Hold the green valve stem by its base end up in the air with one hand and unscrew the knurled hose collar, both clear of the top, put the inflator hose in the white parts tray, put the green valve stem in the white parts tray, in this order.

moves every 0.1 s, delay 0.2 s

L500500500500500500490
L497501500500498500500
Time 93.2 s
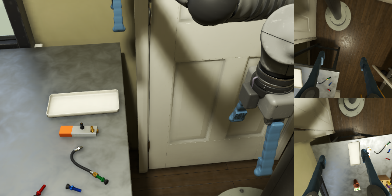C543 R481604447500600500513500401124e534561387 L555620343500600500513500401124e608549279

L493502500501495501481
L485504501502487502500
L476506502503479503471
L465509503505469504500
L454512504506462505490
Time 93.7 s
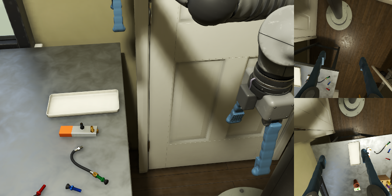C543 R481604447500600500513500401124e534561387 L553621343499600501518501402108e607550279

L446514504508456505500
L440515504509454506491
L438516504511453505500
L437517505512453505490
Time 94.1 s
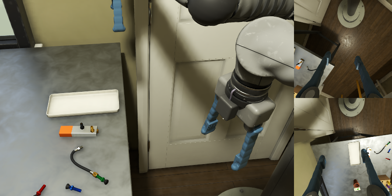C543 R481604447500600500513500401124e534561387 L537625344493600506559509420080e600557282

L436517505513452504500
L436517505514452503490
L435516504515453502500
L436516504516454502491
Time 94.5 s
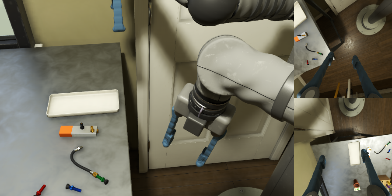C543 R481604447500600500513500401124e534562387 L520630346485598512588519456066e595564286

L436518504516454501500
L437520505517454500490
L441525505519454499500
L446531504520455499494
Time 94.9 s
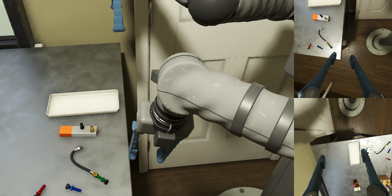C543 R481604447500600500513500401124e534562387 L499635347477595519597522509047e587574295

L456536503519458499500
L466538502518462499500
L478537501515470499500
L487533501511478499500
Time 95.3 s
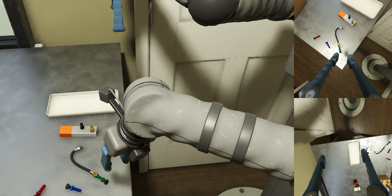C543 R481604447500600500513500401124e534562387 L480645349468591525577510563031e581588308

L494527500507487500500
L497520501
L499512500
L499506500500499500500
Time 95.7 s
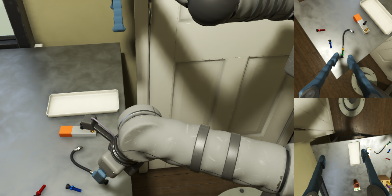C543 R481604447500600500513500401124e534561387 L476656349463589528560500580031e581595309

hold
hold
hold
L498507500500500500497
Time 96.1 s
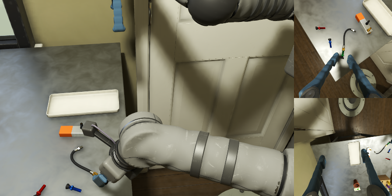C543 R481604447500600500513500401124e534561387 L476658349462588528559500581031e581596310

L496514501500500500495
L496520502
L497522502
L498519500
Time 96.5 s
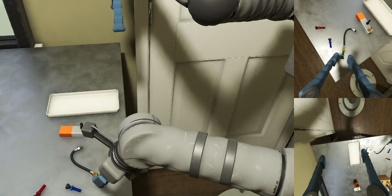C543 R481604447500600500513500401124e534561387 L475660349462588528559500581031e580597311

L499514500
L499508500
hold
L500504500500499500474
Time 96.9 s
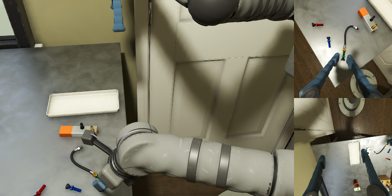C543 R481604447500600500513500401124e534561387 L474666350463588528559500581026e580600314

hold
hold
L500503500500500500500
hold
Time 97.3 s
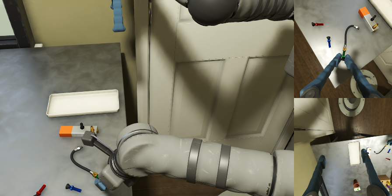C543 R481604447500600500513500401124e534561387 L474666350462588527559500581012e580600314

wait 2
R499500499500497500496 L500500500
R499501497499494500492 L500496500
R499501495498487500500 L500489500
R499501493496481501488 L500481500500501501500
R498500490495472502500 L500473501502503504500e504495485
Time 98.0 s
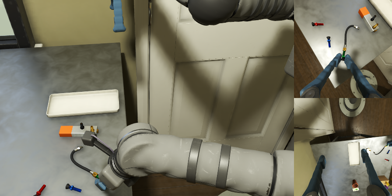C543 R481604447500600499518499402123e535561387 L474665350462588527558500581012e580600314

R497501488494464503496 L499467502505507508500
R497501485493456504500 L498459504509513516500
R496502483492450506496 L496453507513518524500
R496502480492446508500 L493451514514521531500
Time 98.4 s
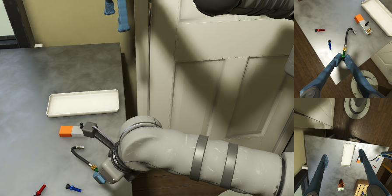C543 R480604444499600494547495412108e536556387 L474658350459586531562501579012e581598310

R495502478492444510495e513465509 L490454521515522535500
R494502476492443511500 L487463528514520538500
R494502474492443513496 L485473531514518540500
R493502472492444515500 L485484531514516541500
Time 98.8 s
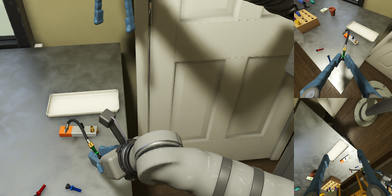C543 R479605437497599483589495454099e539546389 L472643355445564554576513563012e588604298

R493502470492444516496 L486491529513514542500
R493502471493446517500 L488496523512510541500
R493502471493448518496 L490498519512507540500
R493502471494449520500e509476515 L493500514510504533500
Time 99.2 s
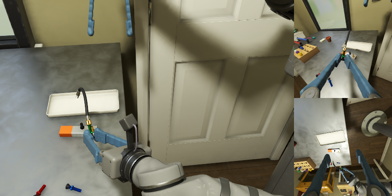C543 R476606428496596472598509516091e543536393 L467637365437528572576539552012e591621303

R493503471493448521496 L495500511508502526500
R493503471493448523500 L498500507505500516500
R494502471493447525496 L499500504
R494502472494448527500
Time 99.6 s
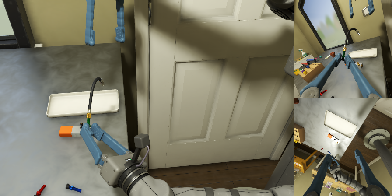C543 R474607419495593463569530565083e546529398 L465636369436496577561558554012e590630318

R494501473494449528496
R494501476494450529500
R495501478494450530496e498491518
R496501480495451532500e497498509
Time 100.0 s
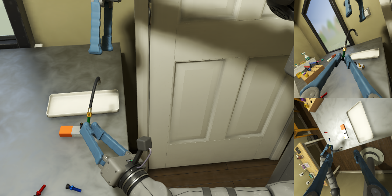C543 R472608410493588453511548587075e547523405 L465636370436493577558560555012e589630322

R496501481495452534497e495503502
R496501482495453535500e494506499
R496501485495454535500e493507499
R497501487495458534500e493504504
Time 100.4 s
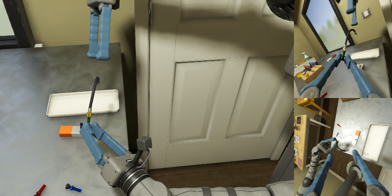C543 R470608403491582443448545573068e546521409 L465636370436493577559560555012e589630322

R497501489496462532500
R498501490496469527500
R498500492497475523500
R499500493498482517500
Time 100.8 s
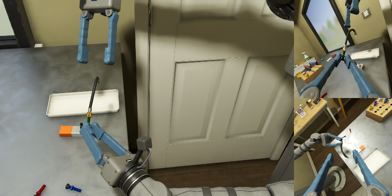C543 R469608399490575435407517533068e544522412 L465636370436493577559560555012e589630322

R499500496499488512500
R499500497499493507500
hold
hold
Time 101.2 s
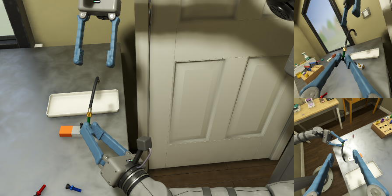C543 R469608397490572432402503518068e543520415 L465636370436493577559560555012e589630322

hold
hold
R499505495
R498513488500500500495
R497526475
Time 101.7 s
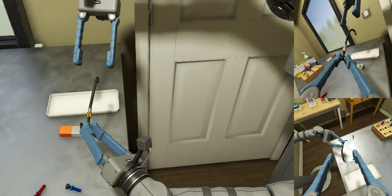C543 R469609397490572431401501516068e543520416 L465636370436493577559560555012e589630322

R495536465500501499476e491527468
R495542459500505496500e491540453
R494543459499509491460e493544450
R495539464498514487476
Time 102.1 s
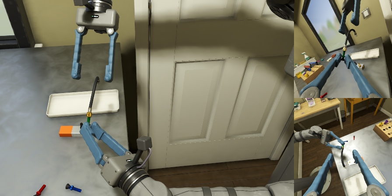C543 R468616389490572431401502516061e541524411 L465636370436493577558560555012e589630322

R496532470497517484493
R497523478498518484500
R499516485498519483500
R499509491497527475500
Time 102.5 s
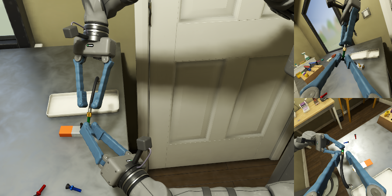C543 R466629377491572431407519532021e539539396 L465636370436493577559560555012e589630322

R500504496495538464500
R500501499494547456500
R500500499493551452500
R500500500493552450500
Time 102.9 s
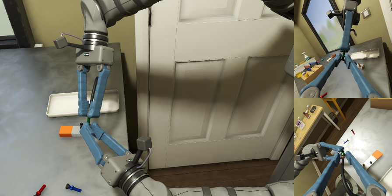C543 R466632375490572432436548560021e539544391 L465636370436493577559560555012e589630322

R500501500493552450500e501513490
R500500500493553450500e501512491
R500500500493553450500
R500500500493553450500
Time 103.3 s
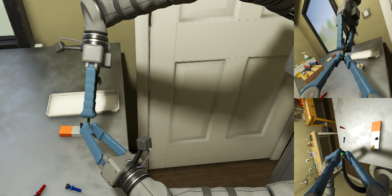C543 R466632375491572431501569572021e540548388 L465636370436493577559560555012e589630322

R500500500493552450500
R500500500493552450500
R500500500493552450500
R500500500493553450500e502513492
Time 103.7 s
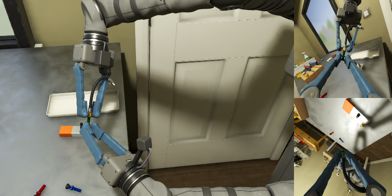C543 R466632375490572431573552544021e540552385 L465636370436493577559560555012e589630322

R500500500493553450500e501513493
R500500499493553450500e501513493
R500500500494550452487
R500501500495536465500
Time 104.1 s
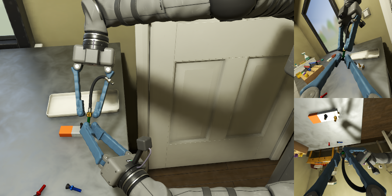C543 R466631375490572431598495481021e541557381 L465636370436493577559560555012e589630322

R500500500497520480500
hold
hold
hold
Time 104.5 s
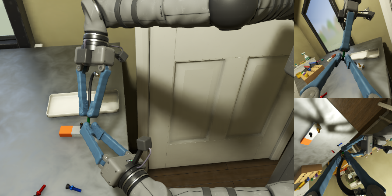C543 R466632375490572431582466453011e541560380 L465636370436493577559560555012e589630322

R500500500500498503497
R500500500502485515497
R500500500504470529497
R500500500506458540500
R500500500507452546500e498485508
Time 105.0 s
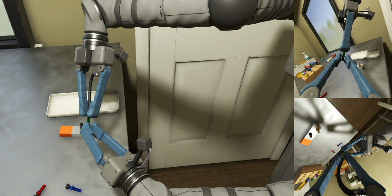C543 R466632375490572431587472459011e541559380 L465636370436493576558560555012e590631322

R500500500507450547500
R500500500507450548497
R500500500506450548500
R500500499506450548500
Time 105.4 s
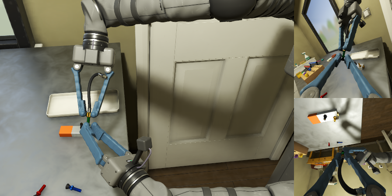C543 R466632375490572431597521509010e541555383 L465636370436493576558560555012e590631322

R500500500506450547500
R500500500507450547500
R500500500507450547500e498485511
R500499500507450548500
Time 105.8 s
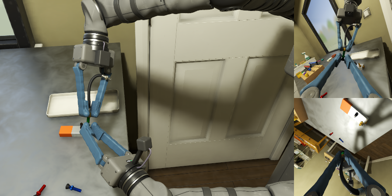C543 R466632375490572431563558552010e540552385 L465636370436493576558560555012e590631322

R500499500506450548500
R500499501506450548500
R500499500506450547500
R500498501506450547500
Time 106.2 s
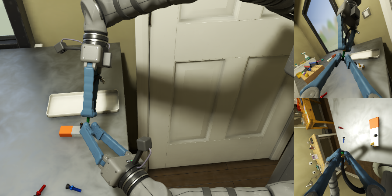C543 R466632375490572431491568573010e540547388 L465636370436492576558560555012e590631322

R500498501506450548500
R500498501506450548500
R500498501506451548500e498484517
R500498501506453545500e498485517
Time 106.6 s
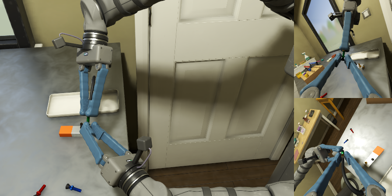C543 R466631375491572431418534547010e539542393 L465636370436492577558560555012e589630322

R500498501504466533500e498488514
hold
R500499500501492507500
hold
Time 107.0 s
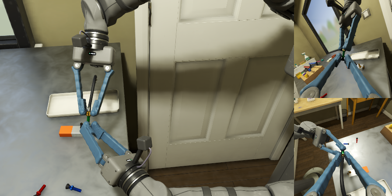C543 R466631375490572431401489503010e538538398 L465636370436492577558560555012e589630322

hold
hold
hold
R500499500500500500510
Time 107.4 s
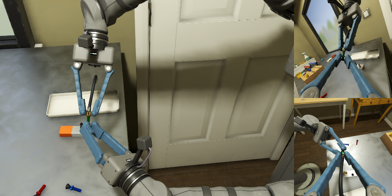C543 R466631375491572431401486499010e538538398 L465636370436492577558560555012e589630322

hold
hold
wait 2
R500501500
hold
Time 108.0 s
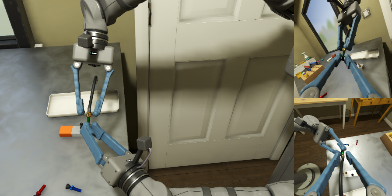C543 R466631375490572431401486499021e538538398 L465636370436493577559560555012e589630322

hold
R500501499
hold
R500501499499509492500
R500501500497524477500
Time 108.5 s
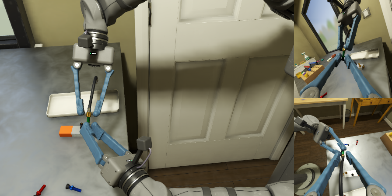C543 R466631375491572431401486499021e538538398 L465636370436493577559560555012e589630322

R500501500495538464500
R500501500494547455500
R500501499494550453500
R500500500494551452500
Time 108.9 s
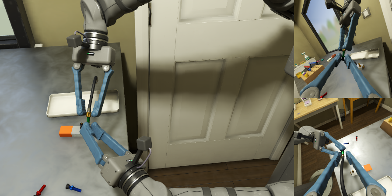C543 R466631375490572431404511525021e538540396 L465636370436493577559560555012e589630322

R500500500493551452500
R500500500493551451500e502512489
R500500499493551451500e502512490
R500500499493551451500e502512490
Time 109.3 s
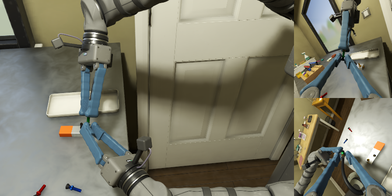C543 R466631375490572431459560569021e539546390 L465636370436493577559560555012e589630322

R500500499494551451500e502513489
R500501500494551451500e502514489
R500500500494551452500e502514489
R500501500493551452500e502514490
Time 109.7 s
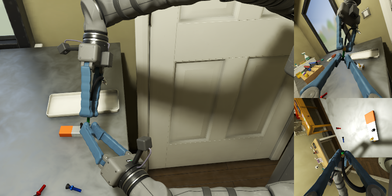C543 R466631375491572431526568568021e540548387 L465636370436493577559560555012e589630322

R500500500493551452500e502514491
R500501500493551451500e502514491
R500500500493551451500e502514492
R500500499493551451500e502514492
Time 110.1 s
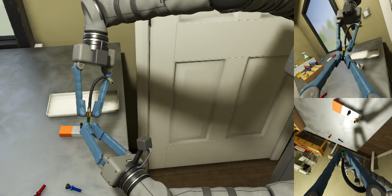C543 R466631375490572431591534523021e541554383 L465636370436493577559560555012e589630322

R500500499494551451487e502514492
R500500499494551451500e502514493
R500501500495543459500
R500500500496528474500
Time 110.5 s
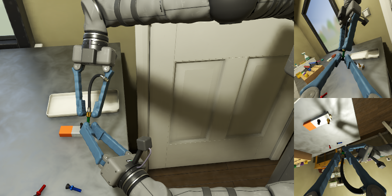C543 R466631375490572431596488474021e541558381 L465636370436493577559560555012e589630322

R500501500499504496500
R500500500502480519500
R500500500505462536500
R500500500506453545497
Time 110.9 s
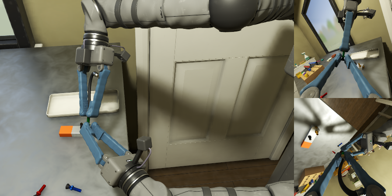C543 R466632375490572431579464451010e541561380 L465636370436493577559560555012e589630322

R500500500507450548497e498484508
R500500500507449549497
R500499500507448549497
R500500500507448549497
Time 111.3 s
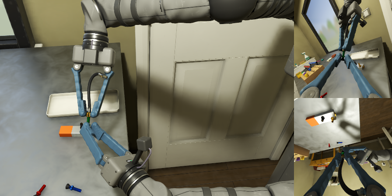C543 R466632375490572431598517504010e541556382 L465636370436492576558560555012e590631322

R500500500507448549497
R500500500506448549497
R500499500506448549497
R500499501506449549497e498484512
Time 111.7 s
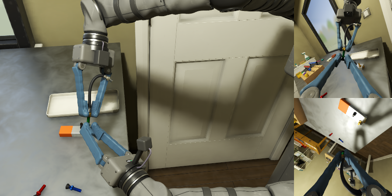C543 R466632375490572432566556550010e540553384 L465636370436492576558560555012e590631322

R500499501507449550497e498483512
R500499501507449550497
R500499501507448550497
R500499501507448549497
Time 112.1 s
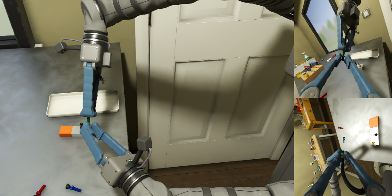C543 R466631375490572431483567572010e540547389 L465636370436492577558560555012e589630322

R500499501507448549500
R500499502507448549500
R501498502506449549500
R500498502506449549500e497483519
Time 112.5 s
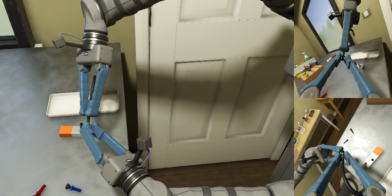C543 R466631375490572432423538551010e539543392 L465636370436492577559560555012e589630322

R500498502505457541500
R500498501504472526500
hold
R500499501
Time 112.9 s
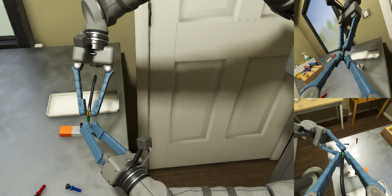C543 R466631375490572431401490503010e538539397 L465636371436492577558560555012e589630322

R500499501500499501500
hold
hold
R500499501500500500510
